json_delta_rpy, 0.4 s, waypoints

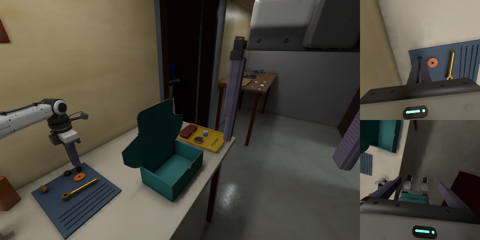R 373 -11 393, 0 0 -100, 0 -100 0, 128. L 416 662 55, 0 0 -100, -15 -99 0, 7. Base. Camera 153 39 519, 80 38 -45, 43 -90 0

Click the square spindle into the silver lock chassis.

{"left": {"position": {"x": -0.5, "y": -1.3, "z": 20.9}, "rotation": {"roll": 0.0, "pitch": 0.0, "yaw": 0.5}, "grip": 0.00}, "base": {"forward": -0.1, "left": -0.1, "turn_left": 0.0}}
